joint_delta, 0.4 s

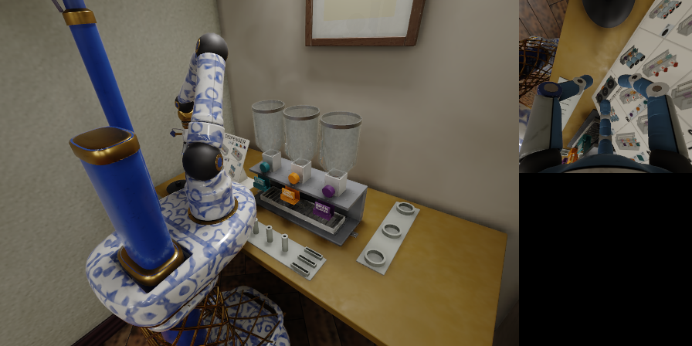R joints -21 35 46 112 -35 47 91, 291 358 189, 0 0 -100, 100 -8 0, 43, tips 0 -30 146, 26 15 147, -26 15 146. Torso joints 579. Base. Camera -331 -542 716, 65 56 -52, 61 -79 -8

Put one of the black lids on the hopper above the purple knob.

R439542469469476490539501t500500500i501501500m500500500 B500500500
